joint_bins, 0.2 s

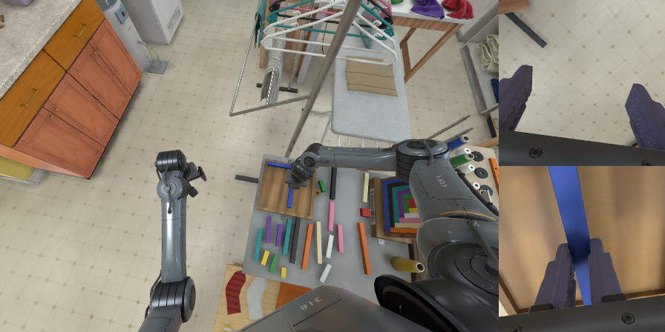R joints 44 50 -91 85 -49 -25 -28, 359 -317 961, 0 0 -100, -58 -82 0, 18. L joints 16 -5 -18 87 3 -104 16, 502 99 1129, 0 0 -100, 0 100 0, 94. Torso joints 757. Base. Camera 211 -23 1864, 33 -15 -93, -41 -91 0

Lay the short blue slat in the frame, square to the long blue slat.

136 102 127 114 116 125 140 1 128 128 128 128 128 128 128 255 127 128 128 128
